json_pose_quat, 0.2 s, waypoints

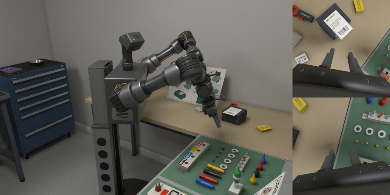R 567 -125 968, 43 -2 -90, -3 -100 0, 40. L 563 109 1020, 43 -2 -90, -3 -100 0, 40. Base. Camera 379 -1381 1607, -15 92 -37, 99 15 -3
{"right": {"position": [0.567, -0.125, 0.968], "rotation": [0.005, 0.975, -0.016, 0.223], "gripper": 0.040}, "left": {"position": [0.563, 0.109, 1.020], "rotation": [0.005, 0.975, -0.013, 0.222], "gripper": 0.040}, "base": [0.000, 0.000, 0.000]}

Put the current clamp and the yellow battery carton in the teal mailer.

{"right": {"position": [0.565, -0.125, 0.969], "rotation": [0.005, 0.974, -0.016, 0.225]}, "left": {"position": [0.560, 0.109, 1.022], "rotation": [0.005, 0.975, -0.013, 0.224]}, "base": [0.010, 0.000, 0.017]}
